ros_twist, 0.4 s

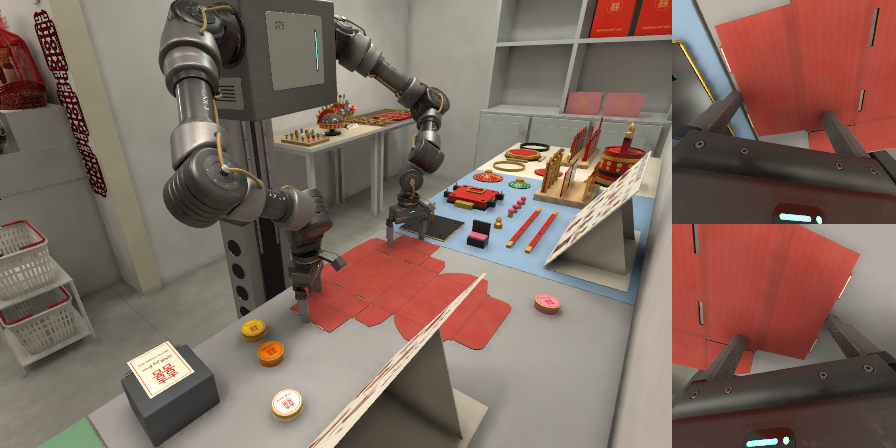R 295 -225 14, 0 3 -100, 36 -93 -3, 110. L 365 194 14, 0 -4 -100, -54 -84 3, 110. Base. Camera 771 -800 577, -51 75 -43, 84 55 -4

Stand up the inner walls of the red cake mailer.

right_twist: {linear: {x: 0.055, y: -0.010, z: 0.002}, angular: {x: -0.01, y: 0.00, z: 0.02}}
right_gripper: {position: 0.110}
left_twist: {linear: {x: -0.049, y: -0.010, z: 0.001}, angular: {x: 0.02, y: 0.00, z: 0.21}}
left_gripper: {position: 0.110}
cmd_vel: {linear: {x: 0.000, y: 0.000}, angular: {z: 0.000}}
